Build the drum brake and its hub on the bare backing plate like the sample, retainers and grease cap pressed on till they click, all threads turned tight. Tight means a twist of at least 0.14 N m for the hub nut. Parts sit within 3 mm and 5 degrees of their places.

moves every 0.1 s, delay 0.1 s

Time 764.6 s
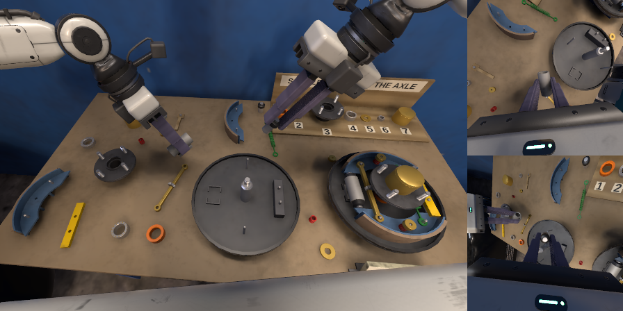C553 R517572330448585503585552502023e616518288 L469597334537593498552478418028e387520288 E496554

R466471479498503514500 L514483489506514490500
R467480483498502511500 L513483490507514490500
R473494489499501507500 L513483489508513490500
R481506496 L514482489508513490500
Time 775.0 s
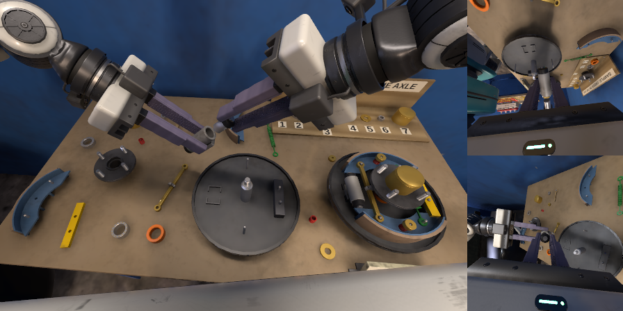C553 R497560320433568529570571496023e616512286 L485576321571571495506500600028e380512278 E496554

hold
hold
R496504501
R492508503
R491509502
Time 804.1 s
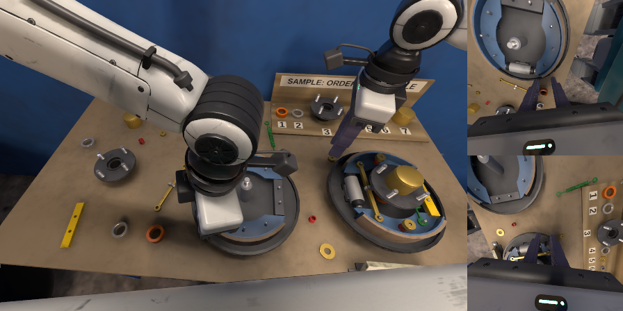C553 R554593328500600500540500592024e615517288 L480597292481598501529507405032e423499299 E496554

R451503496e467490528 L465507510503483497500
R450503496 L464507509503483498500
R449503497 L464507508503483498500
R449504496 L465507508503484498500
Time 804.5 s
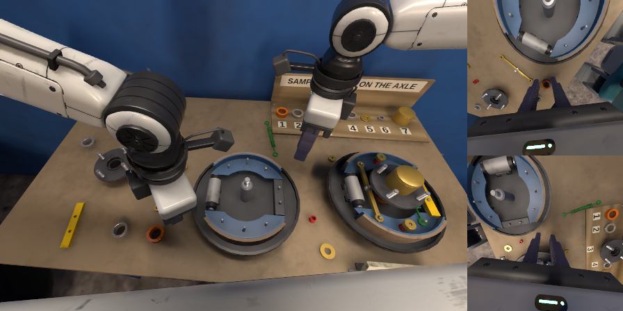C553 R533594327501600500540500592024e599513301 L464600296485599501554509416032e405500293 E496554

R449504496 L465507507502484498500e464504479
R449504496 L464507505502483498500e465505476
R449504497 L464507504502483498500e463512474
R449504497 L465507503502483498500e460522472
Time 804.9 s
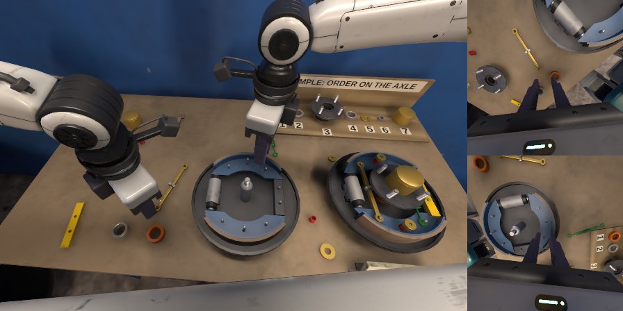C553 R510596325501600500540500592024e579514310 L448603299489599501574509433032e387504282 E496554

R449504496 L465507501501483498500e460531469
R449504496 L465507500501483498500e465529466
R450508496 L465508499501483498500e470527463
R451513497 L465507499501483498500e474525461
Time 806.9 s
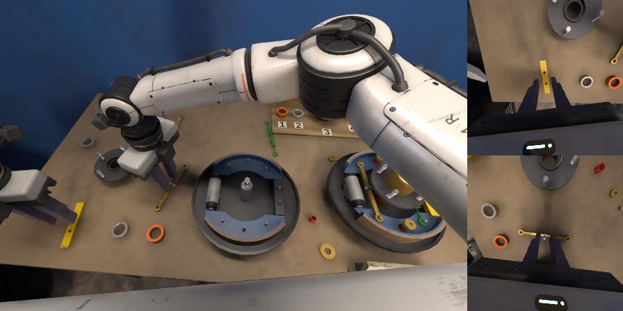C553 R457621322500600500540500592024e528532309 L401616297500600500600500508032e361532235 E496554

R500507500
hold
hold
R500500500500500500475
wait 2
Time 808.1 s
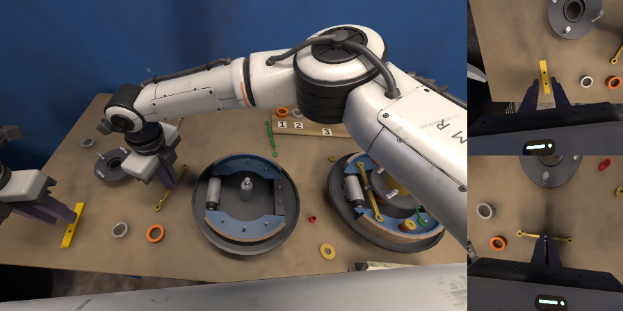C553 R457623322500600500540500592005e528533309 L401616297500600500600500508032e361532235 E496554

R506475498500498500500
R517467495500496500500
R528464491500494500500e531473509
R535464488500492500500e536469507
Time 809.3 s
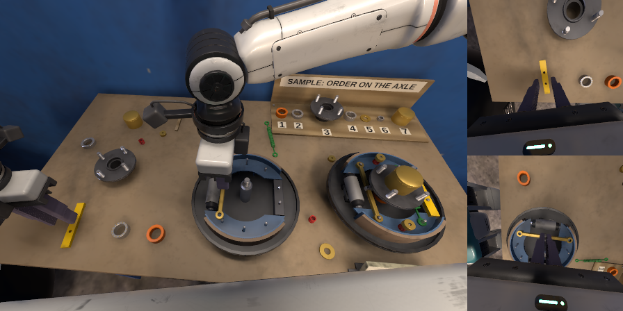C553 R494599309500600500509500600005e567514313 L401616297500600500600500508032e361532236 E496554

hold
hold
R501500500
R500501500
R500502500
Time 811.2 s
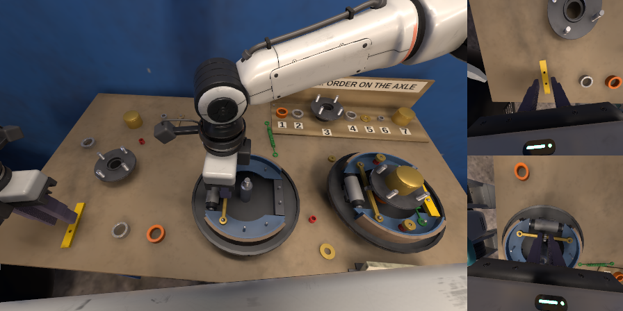C553 R495605309500600500509500600016e567517313 L401616297500600500600500508032e361532235 E496554

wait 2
R500488500
R501476502500502500510
R506472510500507500500
R512475519500513500500e515486494
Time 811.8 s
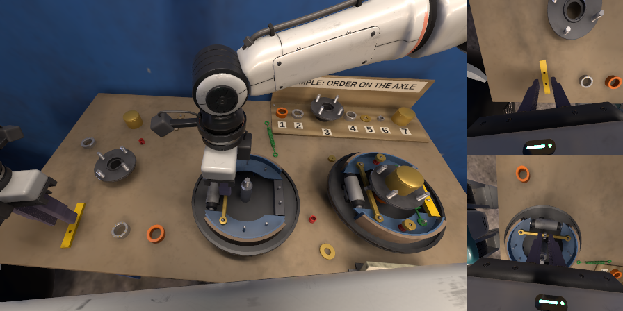C553 R495598310500600500512500599016e569513312 L401616297500600500600500508032e361532236 E496554

R515484524500517500500e514491495
R515493525500518500500e514496496
R516501525500518500500
R516505525500518500500
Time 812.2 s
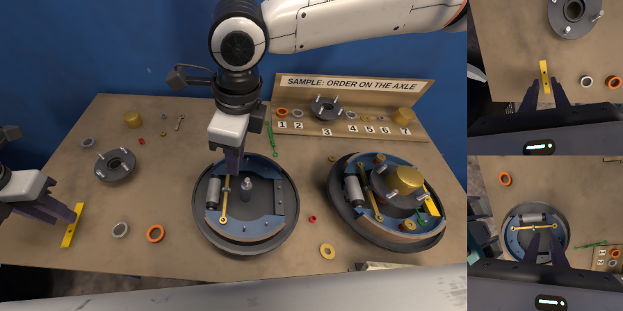C553 R501592319500600500533500594026e574511311 L401616297500600500600500508032e361532235 E496554

R515507525500517500500
R515507525500517500500
R515507525500518500500
R515507525500518499500
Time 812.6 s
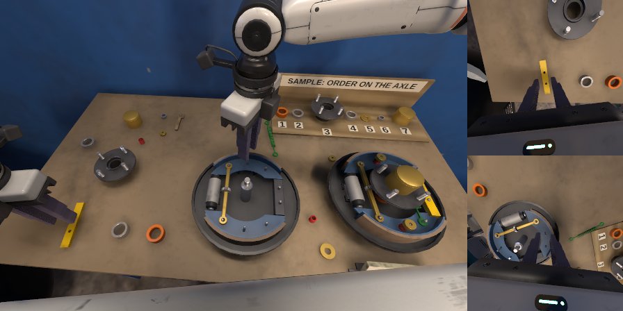C553 R509595331500600500560501580026e580514310 L401616297500600500600500508032e361532235 E496554

R516508525501518499500
R516510525501518500500e504503500
R515512525500517500500e503504500
R515513525500517500500
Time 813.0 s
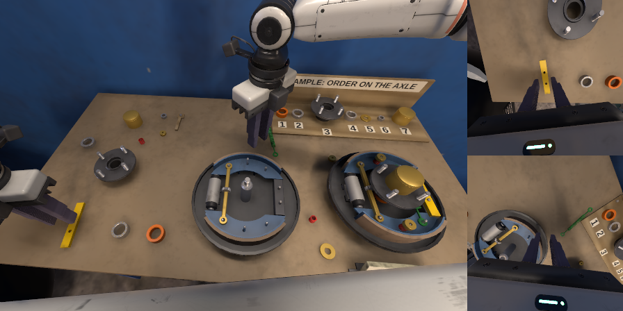C553 R516599342500600500580500560026e582516310 L401616297500600500600500508032e361532235 E496554

R515514525501518500500
R516515526501518500500
R515515525500517500500
R515514525500517500500
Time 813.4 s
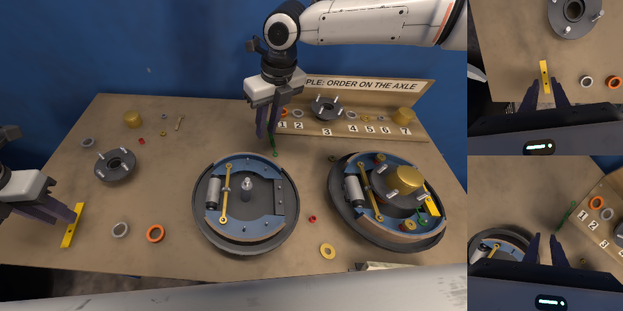C553 R523606354500600500593500536026e582521311 L401616297500600500600500508032e361532235 E496554

R514514524501517500500
R513513521501515500500
R509514515501511500500
R505514509501506500500e496506502
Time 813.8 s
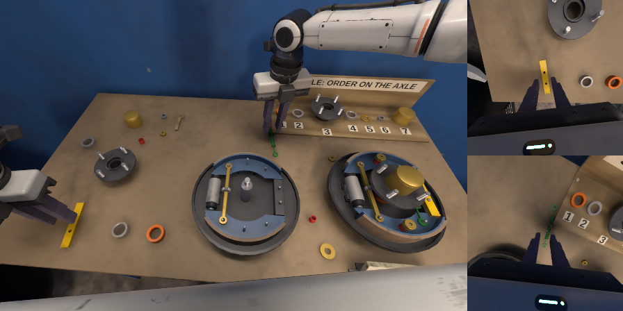C553 R529612363500600500599500512026e580526312 L401616297500600500600500508032e361532235 E496554

R502509504e497501501
R501502502500501500500
hold
hold
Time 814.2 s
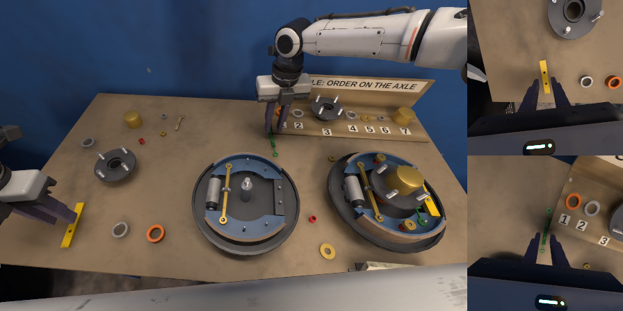C553 R530615365500600500600500508026e580526312 L401616297500600500600500508032e361532236 E496554

R500507500
R500514501
R500516501
R500515501
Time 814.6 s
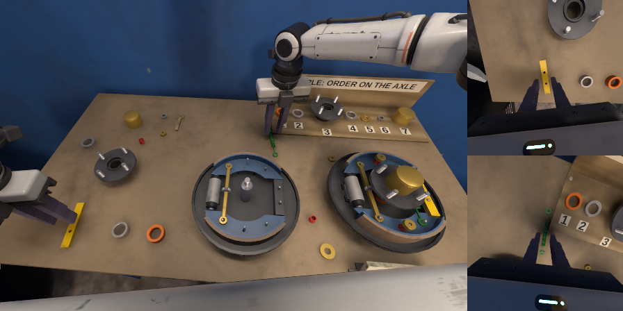C553 R530618365500600500600500508026e579528313 L401616297500600500600500508032e361532236 E496554

R500514500
R500513500
R500507500
R500502500
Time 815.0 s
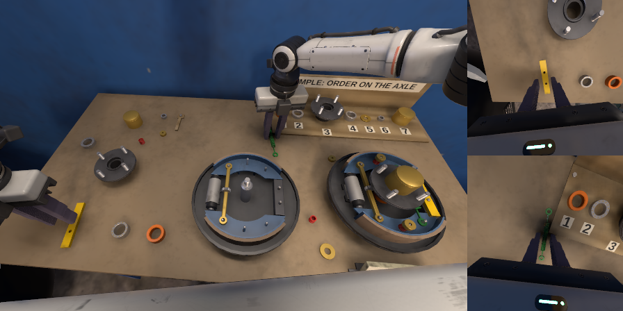C553 R530625366500600500600500508026e578532313 L401616297500600500600500508032e361532235 E496554

hold
R500500500500500500474
hold
hold
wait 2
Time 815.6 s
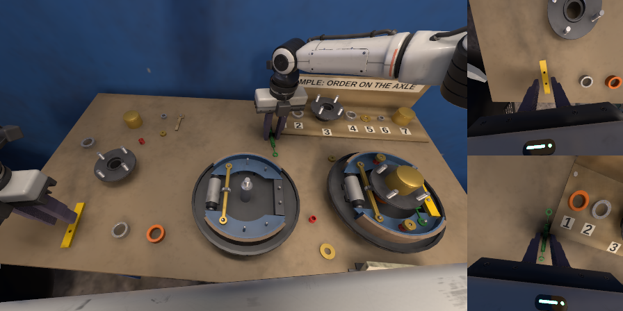C553 R530625366500600500600500508010e578532313 L401616297500600500600500508032e361532235 E496554

hold
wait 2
R500488498
R499476495
R497467486500501500500e510476496
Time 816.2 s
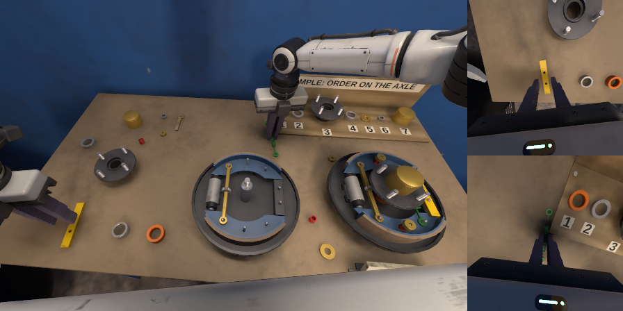C554 R530623365500600500600500508010e579531313 L401616297500600500600500508032e361532235 E496554

R495462476500503500500
R494461469500503499500
R493464464499503500500
R492472459499503500500
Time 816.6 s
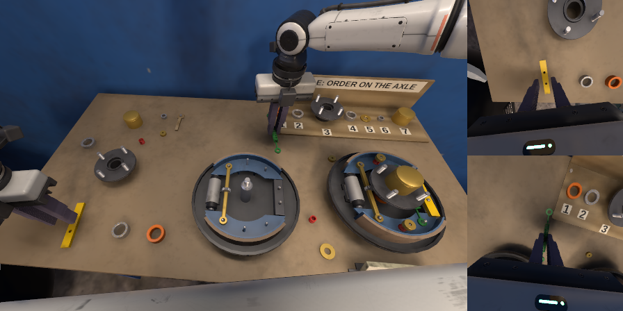C553 R528607356500600501600500505010e585520310 L401616297500600500600500508032e361532236 E496554

R490481454499504500500e510481491
R489490451499504500500e508484492
R489497449499504500500e504490495
R489500448499504500500e503491496
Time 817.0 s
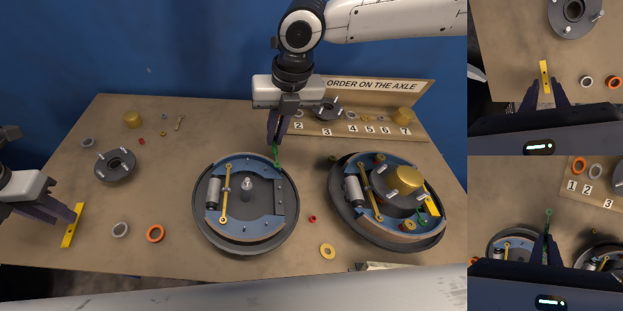C553 R523598333500600502600500499010e591510305 L401616297500600500600500508032e361532236 E496554

R490501448498504500500e499493498
R490501453498504500500e497495500
R491503460499503501500e494494500
R494509474500502501500e494499502
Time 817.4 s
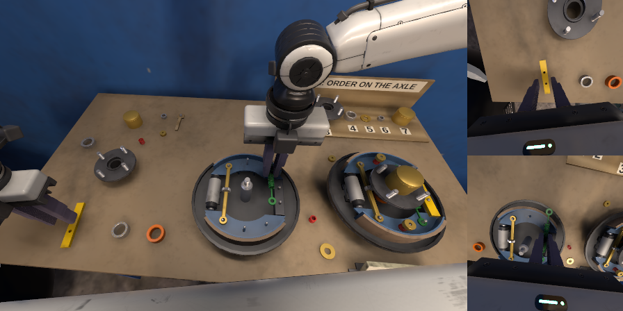C553 R519598312500600501600500493010e589507304 L401616297500600500600500508032e361532236 E496554

R497513488
R499510497
R500504500499500500500
hold
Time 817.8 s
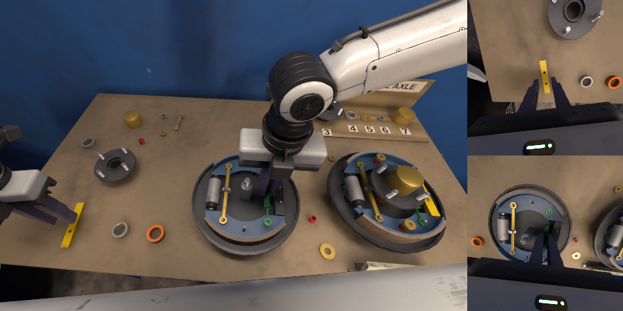C553 R517602307500600501600500491010e588509305 L401616297500600500600500508032e361532235 E496554

hold
R501502500 L500510500
R501504500 L500519500
R500506500 L500521501
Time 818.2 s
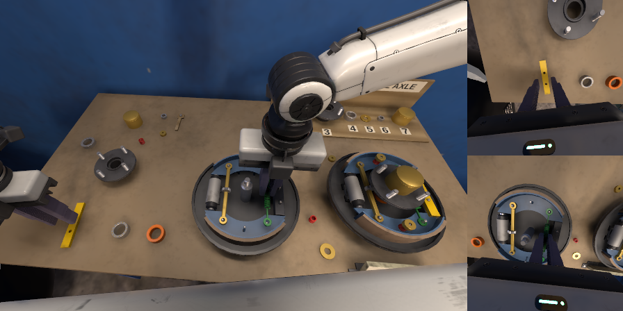C553 R518603307500600500600500491010e588509306 L401618297500600500600500508032e361532236 E496554

R500508500 L500517501
R500509500 L500510500
R500508500
R500504500
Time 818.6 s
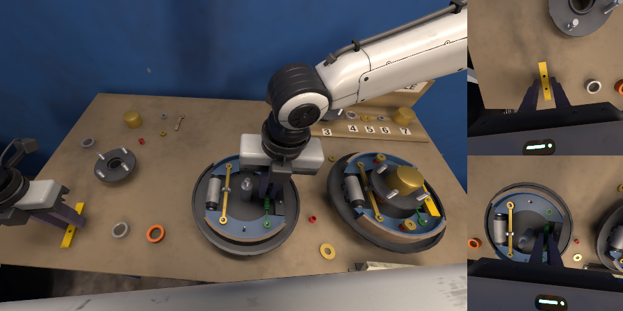C553 R518607307500600500600500491010e588511307 L401625297500600499600500508032e361533238 E496554

R500501500
hold
hold
R500501500500500500510 L500500500500500500468
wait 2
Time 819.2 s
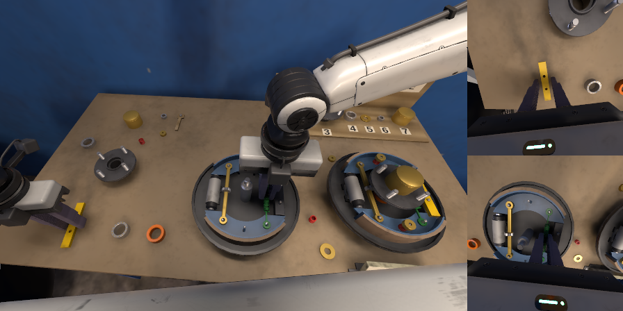C553 R518607307500600500600500491010e587511307 L401625297500600500600500508031e361533238 E496554

hold
hold
hold
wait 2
R500489500 L500488500
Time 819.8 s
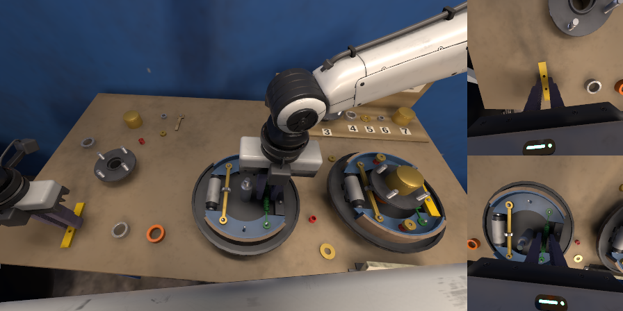C553 R518607307500600500600500491020e587512307 L401625297500600500600500508017e361533238 E496554

R502478500500500500508 L502477500
R511470499 L517474501500501500500
R522468497499500500500 L532475503
R534475496498500500500e537490475 L543478505500502501500
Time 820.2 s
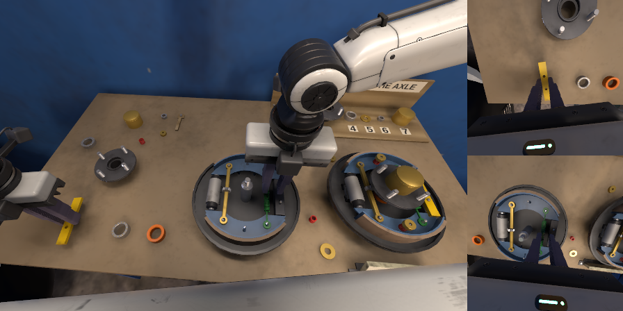C553 R521597306500600500600500491025e592508304 L406616297500600500600500507017e361532238 E496554

R543483495497500500500 L549482505500502500500
R547486495496500500500 L550485504500502499500
R547487495497500499500 L549485503500502499500
R547488495497500499500 L549485504500502499500
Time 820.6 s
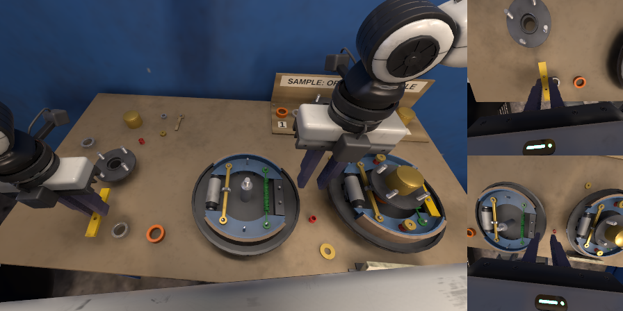C553 R542588304499600495600501491028e614509286 L429607299499600500600501504017e367525261 E496554

R547488495497500499500 L549485504500502499500e528483547
R548488495497500499500 L550484504500502499500e532482545
R547487495497500499500 L549484505500502499500e536484542
R544488495497501499500 L549485505e538485538
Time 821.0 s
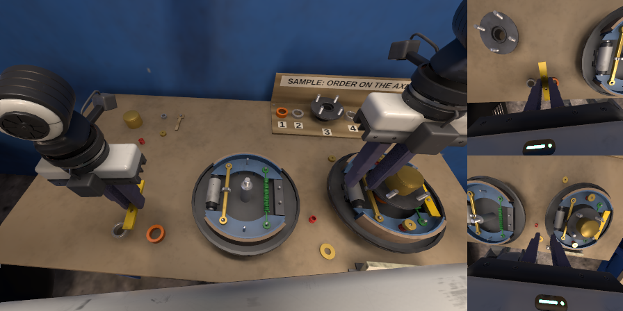C553 R563582301499600491600501491028e628517268 L452600301499600500600501501017e381517281 E496554

R539490496 L549485504500502499500e540485534
R531492498498500499500 L549484504
R521494499 L549484505500502500500
R510497499 L549485505500502500500
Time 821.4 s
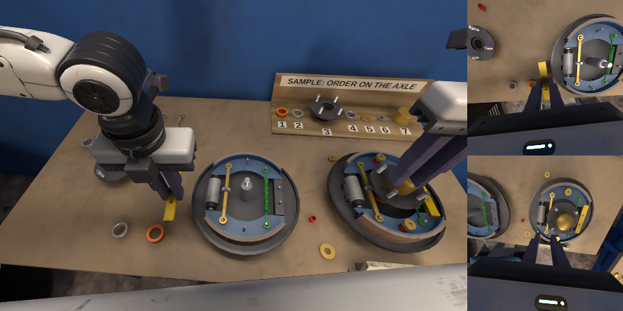C553 R577579299498599488600500491028e633523258 L474593302499600500600501498017e401511295 E496554

R503499500 L549485505501502499500
R501500500 L549484504501502499500
L549485504500502499500e546491511
L550490505500502499500e547492508
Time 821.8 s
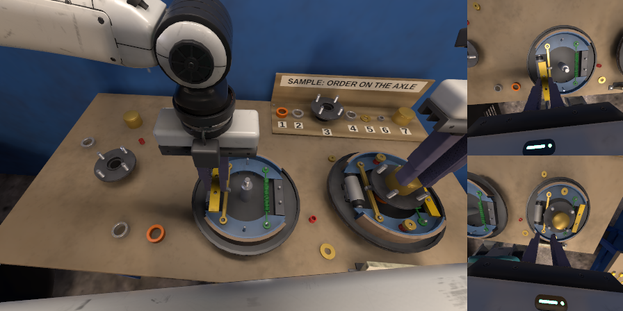C553 R578578299499599489600500491028e633523257 L496586304499600500600501495017e422507302 E496554

L550497505500502499500
L547510504500502499500
L542521504501502499500
L535528504
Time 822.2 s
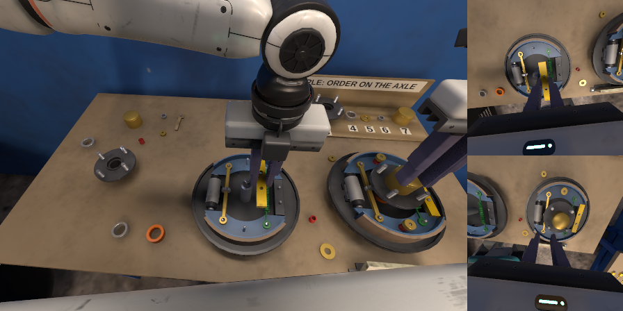C553 R578578299499599489600500491028e633523257 L515588305499600499600501493017e438508304 E496554

L527530503501501499500
L516527502
L507520501
L502511501
